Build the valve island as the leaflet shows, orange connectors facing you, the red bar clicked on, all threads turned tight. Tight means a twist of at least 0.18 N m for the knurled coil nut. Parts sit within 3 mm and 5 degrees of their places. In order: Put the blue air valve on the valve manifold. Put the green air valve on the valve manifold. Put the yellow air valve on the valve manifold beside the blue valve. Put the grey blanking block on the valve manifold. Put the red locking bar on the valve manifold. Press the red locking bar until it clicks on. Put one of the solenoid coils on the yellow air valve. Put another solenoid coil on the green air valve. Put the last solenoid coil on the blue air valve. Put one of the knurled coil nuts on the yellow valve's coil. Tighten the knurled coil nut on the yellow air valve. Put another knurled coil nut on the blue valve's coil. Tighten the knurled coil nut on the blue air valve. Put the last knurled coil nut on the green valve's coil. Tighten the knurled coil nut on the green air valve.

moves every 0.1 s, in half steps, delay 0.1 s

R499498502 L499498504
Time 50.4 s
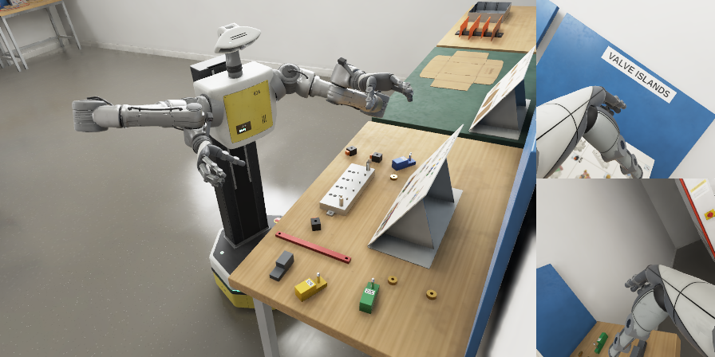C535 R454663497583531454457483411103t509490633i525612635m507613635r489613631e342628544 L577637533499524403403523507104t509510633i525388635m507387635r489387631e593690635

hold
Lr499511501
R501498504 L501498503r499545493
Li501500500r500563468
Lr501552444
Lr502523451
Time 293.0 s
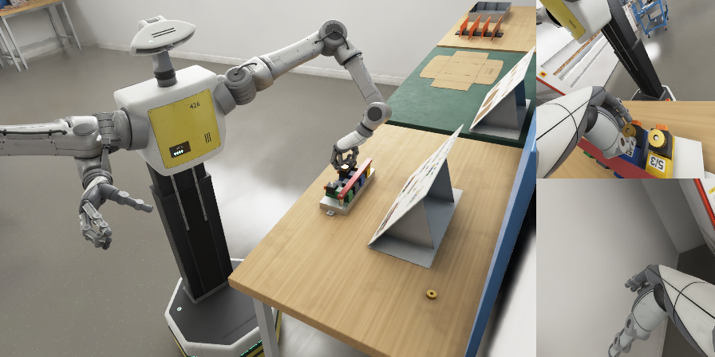C535 R410631410584531454458483411103t509490633i525612635m507613635r489613631e297596456 L550714562500600501599500515025t515469634i526428635m507428635r489457571e546612620

L498500499498496499500t500491498i499504500m500504499r500500497
Lt500501500i500499500m500499500r500500501
Lt500502500i500499500m500501500r500500501
Lt500494498i500503499m500503499r500500501
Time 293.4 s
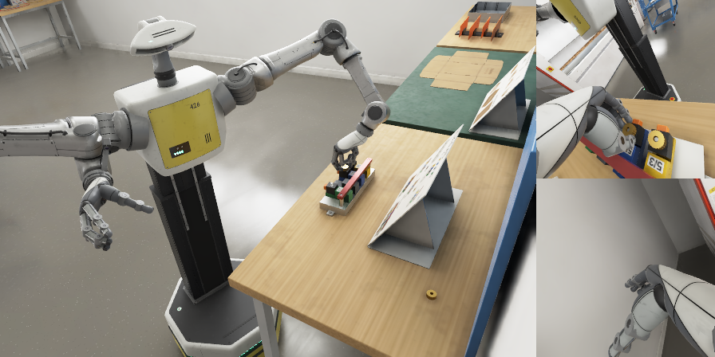C535 R410631409583531454458483411103t509490633i525612635m507613635r489613631e298596456 L550714562500600500598500519023t516468634i525429635m507429635r489457571e545612621

Lt502478493i499511497m500510496r500500497
L497498501t504466486i498517494m499515493
Lt503471489i498514496m499514495r500500497
Lt503472489m500514495r500500497
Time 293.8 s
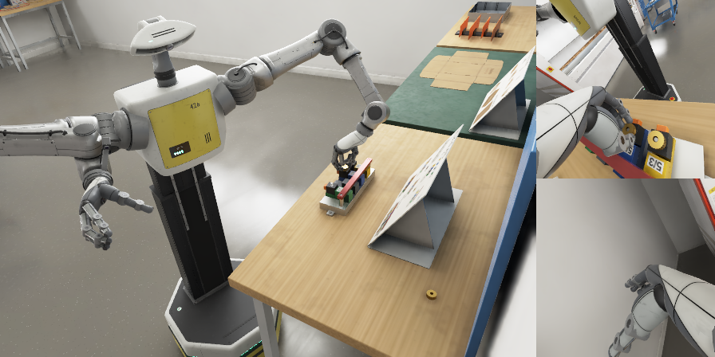C535 R410631410583531454458483411103t509490633i525612635m507613635r489613631e297596456 L550714562500600500598500519017t516464633i526432634m506432634r489457568e545612621

Lt503472488i497514495m500514494r500500497
Lt503471488i497515495r500500497
Lt503470487r500499497
Lt503469486r500499497
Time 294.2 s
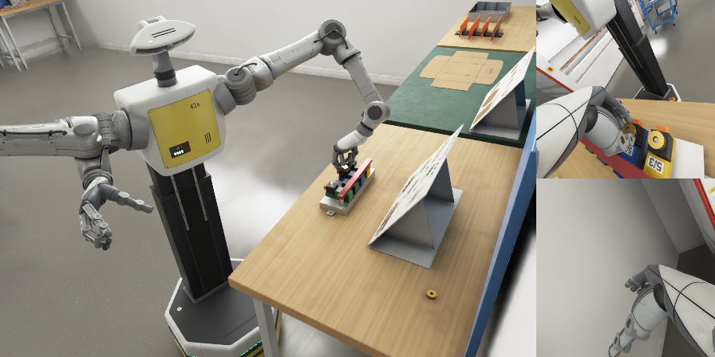C535 R410631410583531454458483411103t509490633i525612635m507613635r489613631e297596456 L550714562500600500598500519017t516465633i525432635m506432634r489457565e545612621

Lt503468486i498516494m500515493r500499497
L497498501500508500500t503468486r500499498
L496498501500536500500t503468486
L496498499501566498500t503468485r500498499e523508451
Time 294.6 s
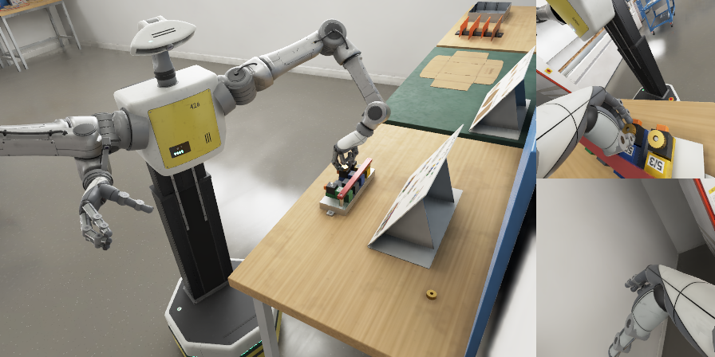C535 R410631410583531454458483411103t509490633i525612635m507613635r489613631e297596456 L550714562500600500599500514016t516465633i526432635m506432634r489455561e545612621

L496498499501582498500t503468485
L497498497500586500500t503468485
L496498499502586501500t503468485
L496498499503578499500t502468486e516496446
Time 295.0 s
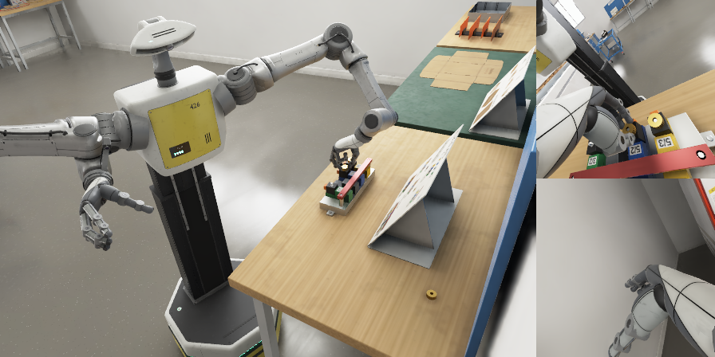C535 R410631409583531454458483411103t509490633i525612635m507613635r489613631e298596456 L550714561500600499591500458016t516464633i526432635m506432634r489453560e549613612

L496498499503550499500t502468486
Lt502468486
L497498501t502468486
Lt502468486
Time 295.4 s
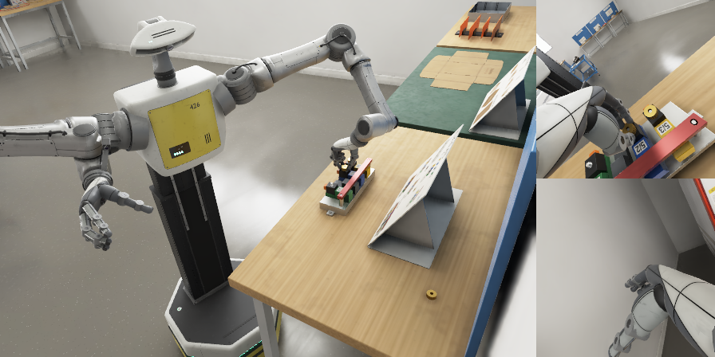C535 R410631410583531454458483411103t509490633i525612635m507613635r489613631e297596456 L550714561500600500575500434016t516464633i526432635m506432634r489453560e551613605

Lt502468486
Lt502468486
Lt502468486
Lt502468486
Lt502468486
Lt502468486
L496498499t502468486
Lt502468486
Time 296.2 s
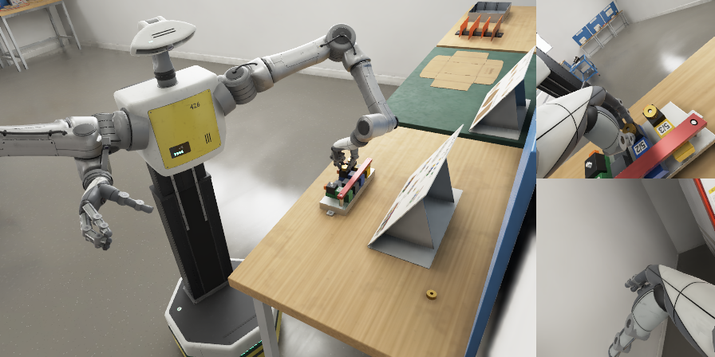C535 R410631410583531454458483411103t509490633i525612635m507613635r489613631e297596456 L550714561500600500575500434016t516464633i526432635m506432634r489453560e551613605

Lt502468486
L497498501t502468486
L497498501498514499500t502468486
L496498501498536499500t502468486
L496496499500538500500t502469486
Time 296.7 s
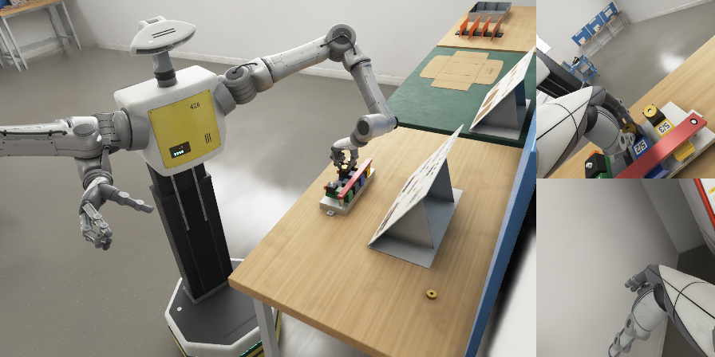C535 R410631410583531454458483411103t509490633i525612635m507613635r489613631e297596456 L550714561500600500573500431016t516464633i526432635m506432634r489453560e551612605

L496498499502522501500t502468486
L497498501t502469486i497517494
Lt502469486
Lt502469486
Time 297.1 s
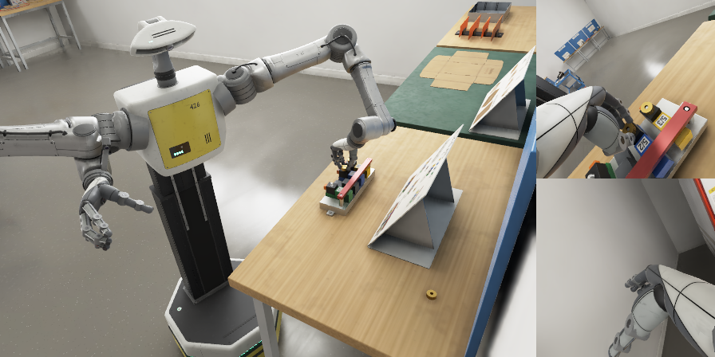C535 R410631410583531454458483411103t509490633i525612635m507613635r489613631e297596456 L549714561500600500560500420016t516464633i526432635m506432634r489453560e552612603

Lt502469486
Lt501469486
L496498501500516500500t501469486
L496498501498538499500t501469486
L496498499498538499500t501469486
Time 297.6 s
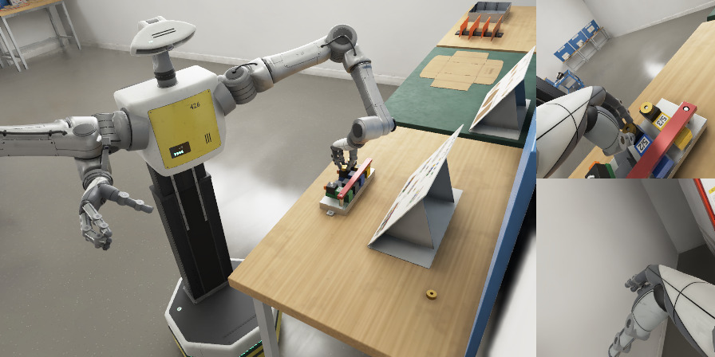C535 R410631410583531454458483411103t509490633i525612635m507613635r489613631e297596456 L549714561500600500557500418016t516464633i526432635m506432634r489453560e552612602

L496496499500520500500t501469486
Lt501469486
Lt501469486
L497498501t501469486
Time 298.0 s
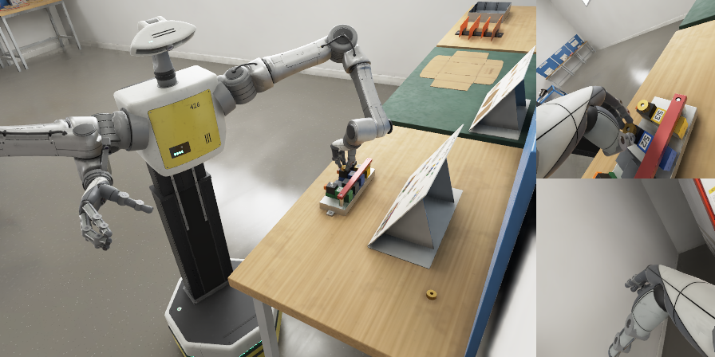C535 R410631410583531454458483411103t509490633i525612635m507613635r489613631e297596456 L549714561500600500543500410016t516464633i526432635m506432634r489453560e552612601

Lt501469486
Lt501469486
L497498501501516498500t501469486
L497498501500538500500t501469486
L496498501500538500500t501469486
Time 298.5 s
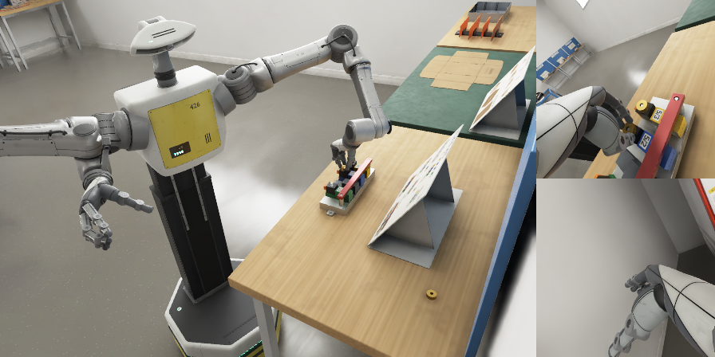C535 R410631410583531454458483411103t509490633i525612635m507613635r489613631e297596456 L549714561500600500536500407016t516464633i526432635m506432634r489453560e552612600

Lt501469486
Lt501469486i496518493
Lt501469487
Lt501469487
Lt501469486i498519493
L497498501498502499500t500469486m500514494
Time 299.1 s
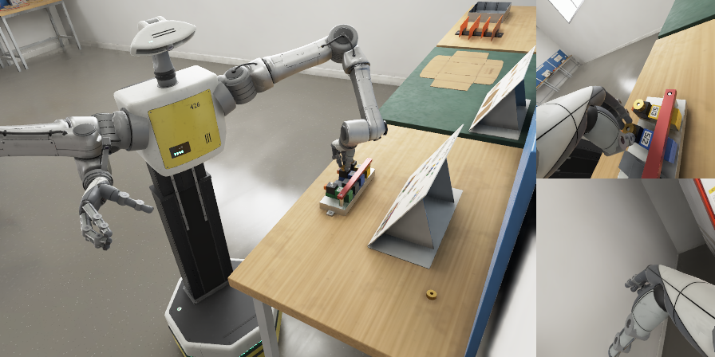C535 R410631410583531454458483411103t509490633i525612635m507613635r489613631e297596456 L549714561500600500524500403016t516464633i525431635m506433634r489453560e553612599

L496498501498516499500t500469486
L496498501500536500500t500469487
L496498499500538500500t500469487
Lt500469487
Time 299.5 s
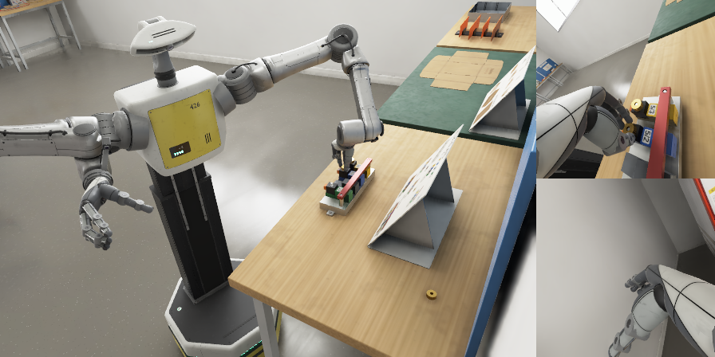C535 R410631410583531454458483411103t509490633i525612635m507613635r489613631e297596456 L549714561500600500509500400016t516464633i526431635m506433634r489453560e553612599

Lt500470487
Lt500470486i497520492
Lt500470486
Lt500470486
L499498502500502500500t500470487
L499498502500510500500t499470487
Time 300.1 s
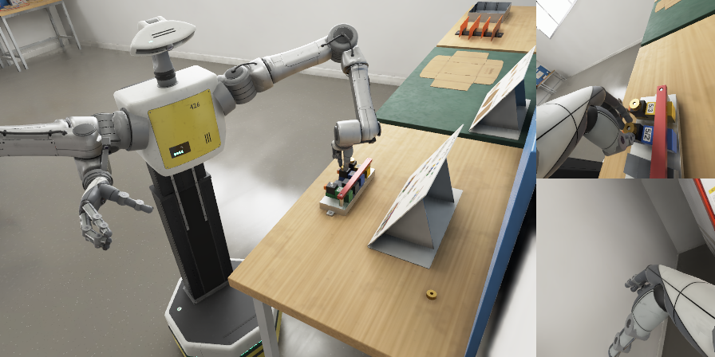C535 R410631410584531454458483411103t509490633i525612635m507613635r489613631e297596456 L549714561500600500505500400016t516463633i526430635m506433634r489453560e553611599

L497498501500522500500t499471487i497521492
L497498501501524498500t499470487e501492492
Lt498474489i497519493m500510495
L500498500t499472488i496520493
